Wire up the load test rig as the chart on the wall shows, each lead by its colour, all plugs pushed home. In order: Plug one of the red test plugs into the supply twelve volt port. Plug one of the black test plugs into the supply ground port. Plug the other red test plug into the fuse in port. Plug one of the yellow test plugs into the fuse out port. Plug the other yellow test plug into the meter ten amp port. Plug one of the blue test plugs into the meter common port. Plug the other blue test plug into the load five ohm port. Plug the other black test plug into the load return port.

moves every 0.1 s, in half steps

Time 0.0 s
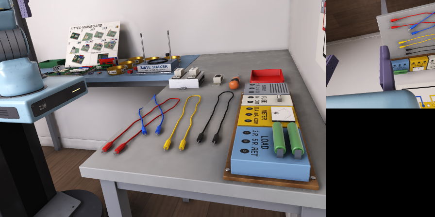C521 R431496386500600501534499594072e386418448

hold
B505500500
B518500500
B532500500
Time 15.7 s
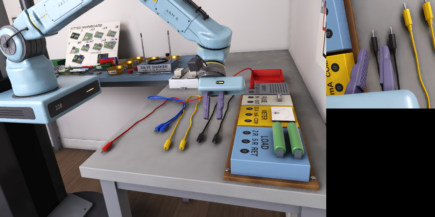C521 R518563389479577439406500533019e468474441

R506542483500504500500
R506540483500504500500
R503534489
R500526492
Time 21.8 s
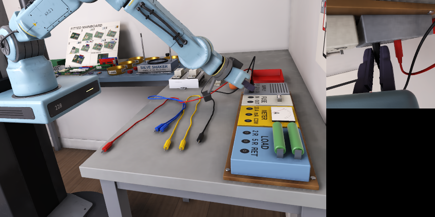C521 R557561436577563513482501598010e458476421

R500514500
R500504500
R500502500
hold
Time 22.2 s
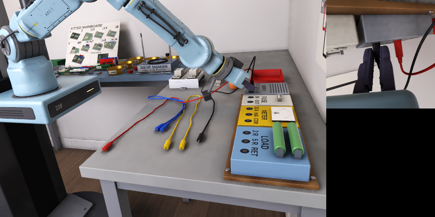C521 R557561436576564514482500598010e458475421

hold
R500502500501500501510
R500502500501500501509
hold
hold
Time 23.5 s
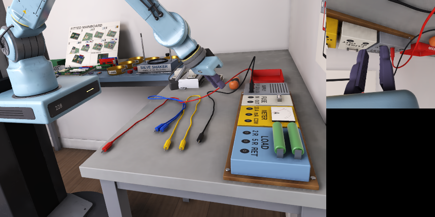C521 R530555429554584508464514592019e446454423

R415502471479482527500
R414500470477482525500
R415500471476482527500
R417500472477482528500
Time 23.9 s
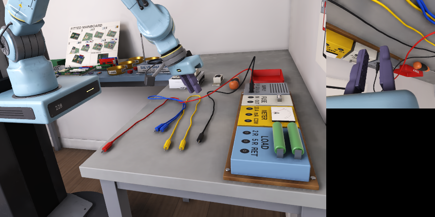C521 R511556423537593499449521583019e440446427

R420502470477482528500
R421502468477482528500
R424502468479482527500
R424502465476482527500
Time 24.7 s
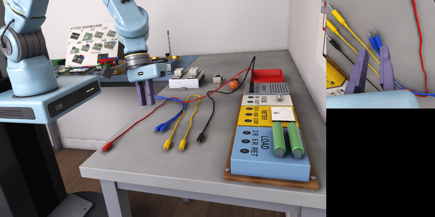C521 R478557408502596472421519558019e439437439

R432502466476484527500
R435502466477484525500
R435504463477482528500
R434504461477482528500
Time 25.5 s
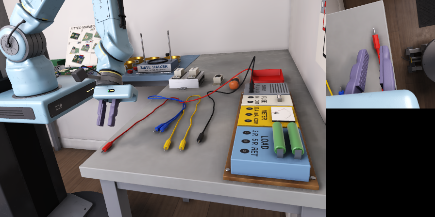C521 R454562393480578440405500532019e455447454

hold
hold
hold
hold
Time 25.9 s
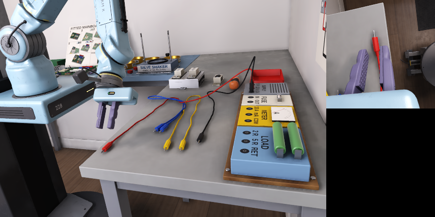C521 R453562393479577439405500532019e455448454

R501522493
R503540486500502500500
R503544483
R502536487
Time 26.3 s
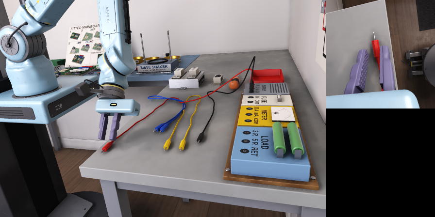C521 R454570390479577439406500533019e460454451

R501530493
R500522494
R500510497
hold
hold
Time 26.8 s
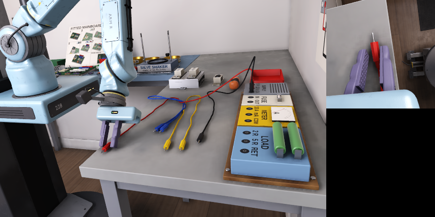C521 R454573389479577439406500533019e462458450

R501504499500500500481
hold
hold
hold
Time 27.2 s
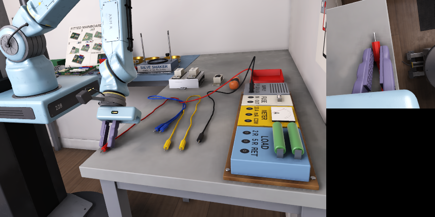C521 R454573389479577439406500533011e462458450

hold
hold
R503488500506504494500
R504458501513510485500
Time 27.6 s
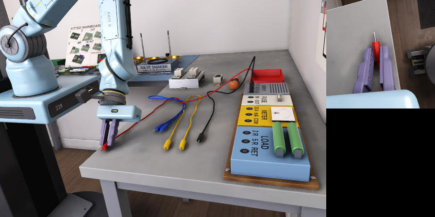C521 R454571389480579442406502535010e461457449

R513442507519514479500
R528450514521516476500
R551466520523518475500
R563480525523518475500
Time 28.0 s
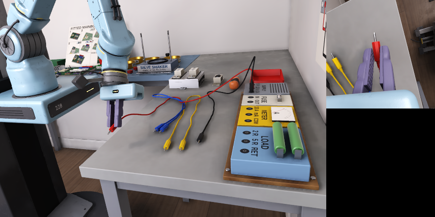C521 R462561393489590457413512548010e446442442

R572488527521516473500
R573492529523516472500
R573492529523516475500
R576492529523518475500
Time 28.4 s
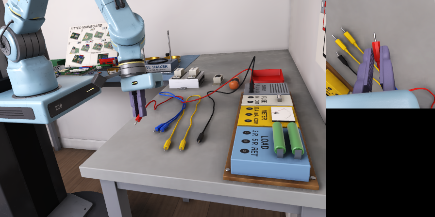C521 R479559399503596473423519561010e439441433

R578492530523518475500
R575492530521516473500
R576492529523516472500
R576492529523518472500
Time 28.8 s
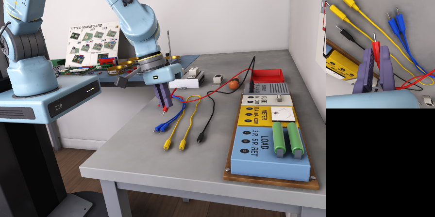C521 R495557406520597488436522573010e436443425

R575490527523518475500
R576488529523516475500
R576490529521516473500
R576490529521518473500
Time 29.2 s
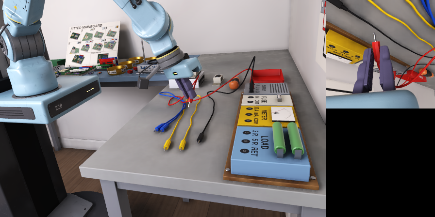C521 R512555412538593500450520584010e436448419

R578488530521518473500
R575488527521516473500
R576488526521516473500
R576488526523516475500
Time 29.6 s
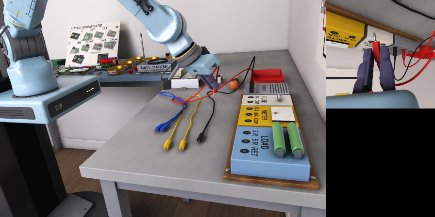C521 R529552418555583509465513593010e439455415

R576490526523516475500
R575496525521518473500
R573508523520516475500
R568522518519516476500
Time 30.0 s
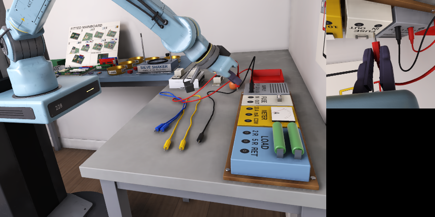C521 R545552423571569513478504598010e444465412

R547526510514512483500
R520514506
hold
R500500500
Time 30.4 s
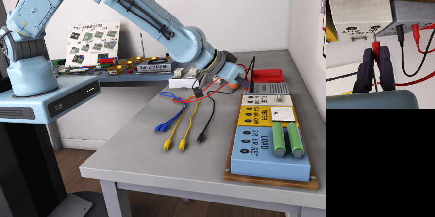C521 R550555424575565513482500598010e448471411

R500502500501500499500
hold
R499500499500500500500
hold
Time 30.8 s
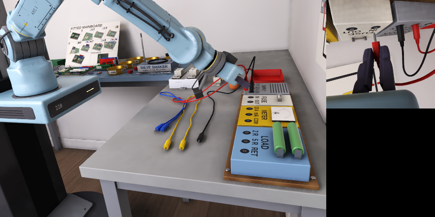C521 R550555424575564514482500598010e447472410

R501500501
R513504504
R524508507
R521510504
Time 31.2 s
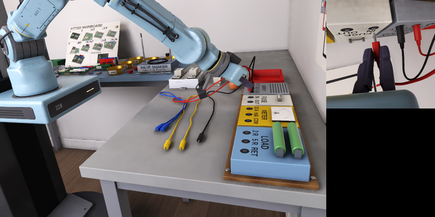C521 R553556425575564514482500598010e449473412

R507512501
R500512500
R500512500
R500508500
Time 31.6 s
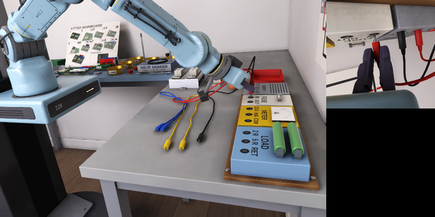C521 R553558425575564514482500598010e451476412

hold
hold
R500514500
R500524500
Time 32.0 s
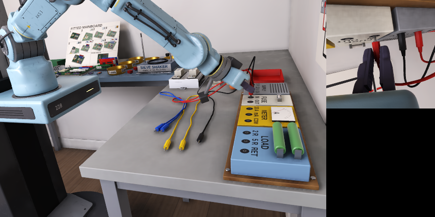C521 R553559425576564514482500598010e451476411

R500532500
R500534500
R500532500
hold
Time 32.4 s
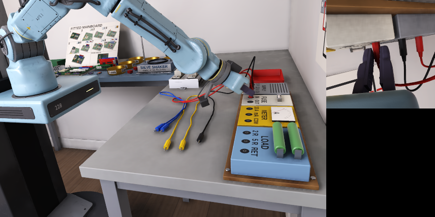C521 R553561425577562514482501598010e451479411

R500514500
R500506500
R500504500
hold
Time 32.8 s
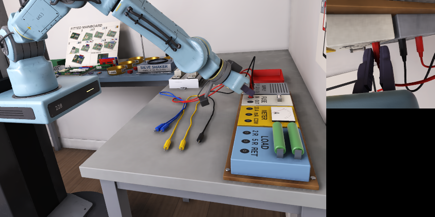C521 R553561425576564514482500598010e451478411

hold
R500502500500500503510
R500502500500500503508
hold
R499502499500500500500
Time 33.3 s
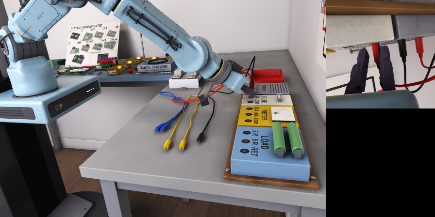C521 R553561425575564514482500598019e451478411

R486488497499498501500
R459464495496496504500
R442454490490492510500
R441466483483488517500
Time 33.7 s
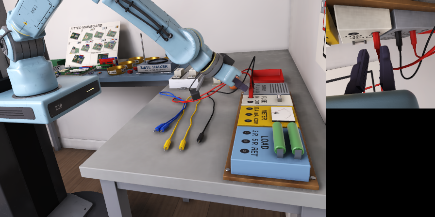C521 R546555424573567514479503598019e446469411

R449482477480484522500
R456492476477482525500
R463502474477482525500
R468504476477482525500
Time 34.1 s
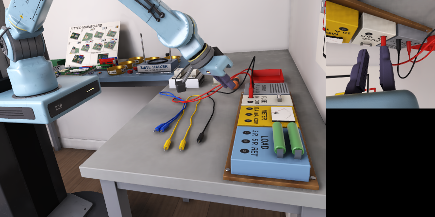C521 R536553419558581510465514593019e443460414

R466502474479482524500
R465502473479482524500
R468502473477482525500
R468502476476482524500
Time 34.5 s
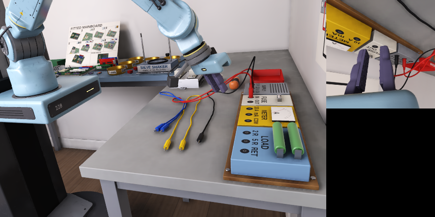C521 R529554413542591502450521584019e443457418

R466504474477482522500
R466504471479484524500
R466502471477484525500
R466502474477482525500
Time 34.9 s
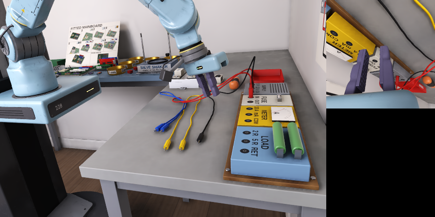C521 R521554407525596491435524573019e445454423

R468504473477482522500
R468504473477482522500
R465504473477482525500
R466504471477484525500
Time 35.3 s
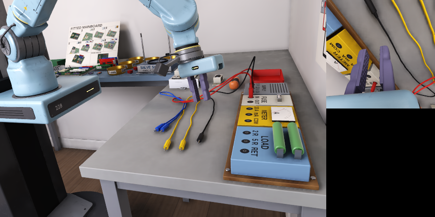C521 R514555401510597476422522558019e448453428

R469506471477484522500
R468506473477482522500
R466504471477482525500
R468504473477482525500
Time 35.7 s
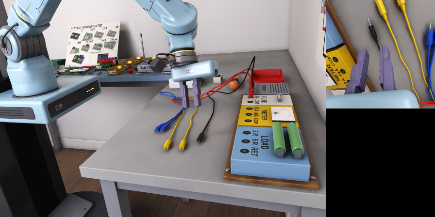C521 R506556395497592461412516544019e451453433

R468506473477482525500e515508519
R469506471477482522500
R472516471477484522500
R478530474479484524500
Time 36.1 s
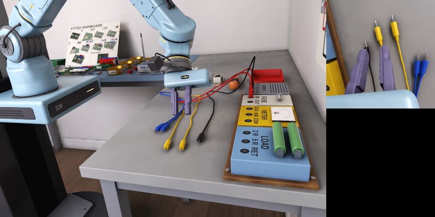C521 R500558388488583445405506530019e455455437

R487530482483486520500
R496514490
hold
hold
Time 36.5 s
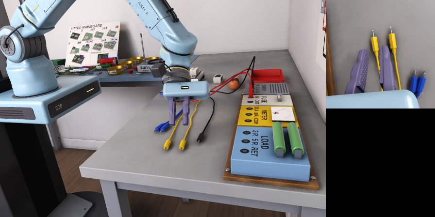C521 R498562386485577438403500524019e459460440

R503520492
R507540485
R507546482499502501500
R504536487
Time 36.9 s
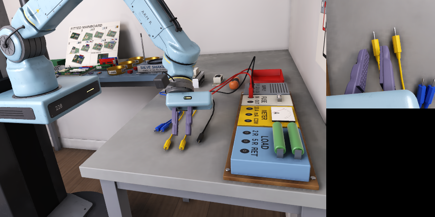C521 R499569383484577438403500524019e462466438

R503528492
R500522494
R500512497
hold
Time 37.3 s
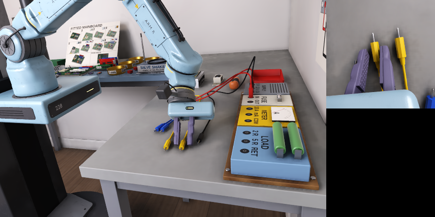C521 R499573382484576438403500525019e464470437

hold
R500502500500500500481
hold
hold
